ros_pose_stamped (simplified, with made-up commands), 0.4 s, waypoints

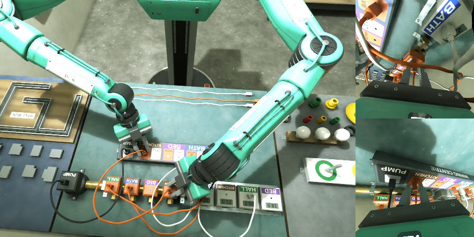R 652 -89 59, 49 27 -82, -50 87 -1, 22. L 778 28 94, 24 -54 -81, 91 41 0, 22. Base. Camera 858 50 747, -44 -3 -90, -7 100 0
right_pose: {position: {x: 0.6524, y: -0.0890, z: 0.0589}, orientation: {x: -0.246, y: 0.923, z: 0.072, w: 0.287}}
right_gripper: {position: 0.0218}
left_pose: {position: {x: 0.7783, y: 0.0278, z: 0.0940}, orientation: {x: 0.515, y: 0.799, z: -0.169, w: 0.262}}
left_gripper: {position: 0.0218}
base: {forward: 0.0000, left: 0.0000, turn_left: 0.000}

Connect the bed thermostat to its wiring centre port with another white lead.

right_pose: {position: {x: 0.6043, y: -0.1156, z: 0.1341}, orientation: {x: -0.320, y: 0.925, z: 0.012, w: 0.203}}
left_pose: {position: {x: 0.7139, y: 0.0884, z: 0.1724}, orientation: {x: 0.554, y: 0.807, z: -0.098, w: 0.179}}
base: {forward: 0.0001, left: -0.0001, turn_left: 0.000}
